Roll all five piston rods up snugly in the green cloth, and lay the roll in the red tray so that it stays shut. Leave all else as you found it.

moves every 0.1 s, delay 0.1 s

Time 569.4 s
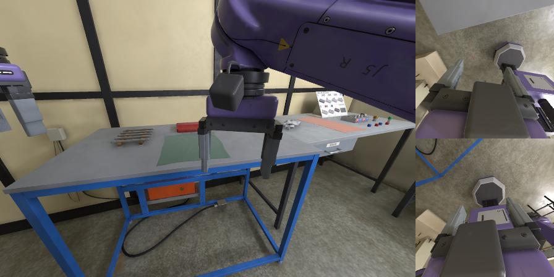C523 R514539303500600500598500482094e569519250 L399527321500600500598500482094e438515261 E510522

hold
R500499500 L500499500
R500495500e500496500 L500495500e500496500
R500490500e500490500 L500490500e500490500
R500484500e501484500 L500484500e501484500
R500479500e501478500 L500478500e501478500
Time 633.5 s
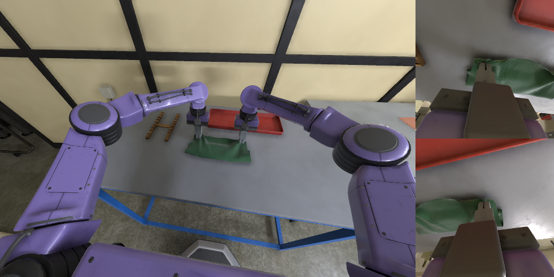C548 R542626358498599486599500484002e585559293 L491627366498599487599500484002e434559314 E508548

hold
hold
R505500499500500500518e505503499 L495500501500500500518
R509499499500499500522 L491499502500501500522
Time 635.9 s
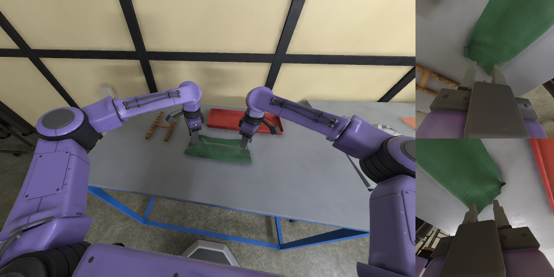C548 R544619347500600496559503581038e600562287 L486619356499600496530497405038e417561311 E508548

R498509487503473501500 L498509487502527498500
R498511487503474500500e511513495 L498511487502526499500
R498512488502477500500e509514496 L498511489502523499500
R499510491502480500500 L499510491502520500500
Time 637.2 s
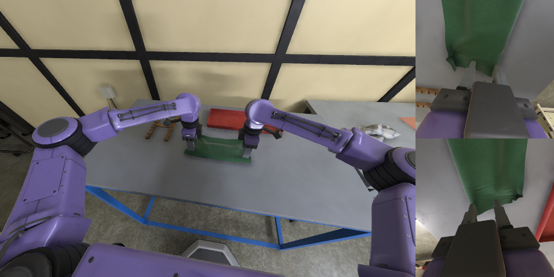C548 R543624340500600500516500599041e605568284 L485624350500600500484500401041e411567309 E508548

R500517500 L500516500
R500520500 L500520500
R500519500 L500519500e498512500
R500517500 L500517500
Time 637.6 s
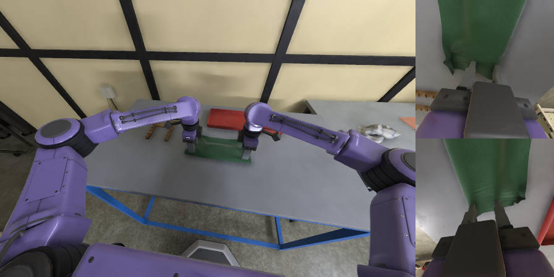C548 R543628341500600500516500599041e605570285 L485628350500600500484500401041e411568310 E508548

R500511500500500500497 L500511500500500500497
R500506500500500500496
hold
R501503500500500500503
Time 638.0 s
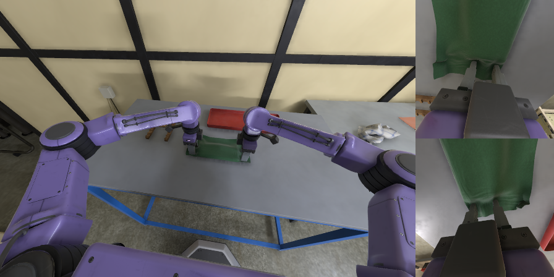C548 R543632341500600500516500599037e605571285 L485632350500600500484500401038e412571310 E508548

hold
hold
hold
hold
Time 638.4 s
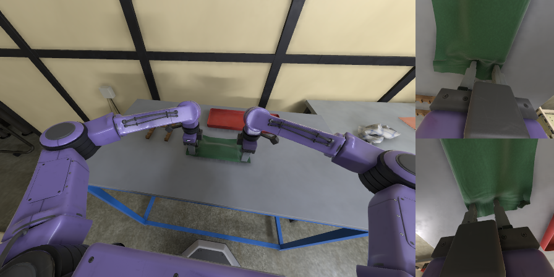C548 R543632341500600500516500599040e605571285 L485632350500600500484500401038e411571310 E508548

hold
hold
hold
R501503501500500500493 L499504500499500500496
L499504501499500500491
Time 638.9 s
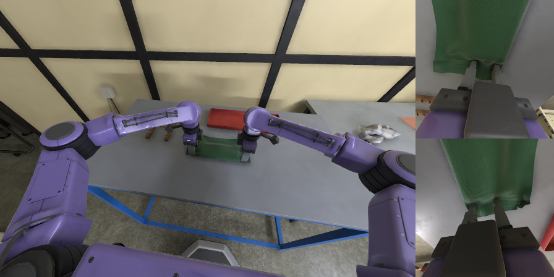C548 R543632341500600500516500599040e605571285 L485632350500600500484501401038e411571310 E508548

R501504501500500500494 L499504500
R500504500500500499491 L499504500500500501493
R501504501
R501504501500500499493 L500504501500500501495
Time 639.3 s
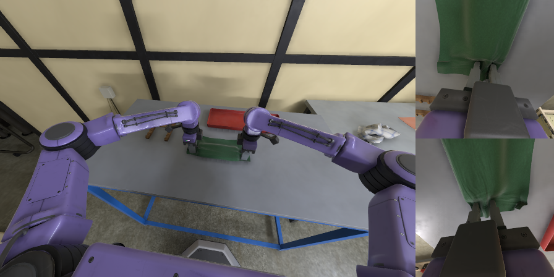C548 R543632341500600500516500599025e605571285 L485632350501600500484500401023e411571310 E508548

hold
R501504501500500500495 L499504501499500500494
hold
R501504502499500500494 L499504502499500500494
